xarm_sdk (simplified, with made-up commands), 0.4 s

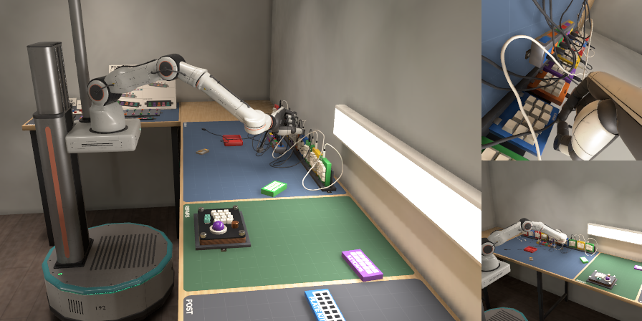R 931 -174 117, 97 -1 -24, 0 100 -3, 0, tips 21 55 155, 26 76 158, 10 64 88, -14 61 79, -31 60 72. Base. Camera 420 -1955 659, 12 93 -35, 99 -12 1
arm.set_servo_cartesian([931.0, -173.5, 117.3, -172.7, 76.1, -172.9])
arm.set_gripper_position(0)
arm.move_thumb(20.9, 54.5, 154.8)
arm.move_index(26.1, 76.3, 157.8)
arm.move_middle(9.6, 64.5, 88.4)
arm.move_ring(-14.0, 61.3, 79.4)
arm.move_little(-31.4, 59.8, 71.9)
base.move(0.0, 0.0, 0.0)

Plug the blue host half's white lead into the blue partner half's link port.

arm.set_servo_cartesian([931.2, -174.4, 102.5, -180.8, 74.2, -180.7])
arm.move_thumb(29.4, 85.3, 135.8)
arm.move_index(33.5, 46.1, 135.5)
arm.move_middle(9.6, 64.2, 88.0)
arm.move_ring(-14.6, 61.2, 78.4)
arm.move_little(-31.3, 59.7, 72.0)
base.move(0.1, -0.1, 0.0)
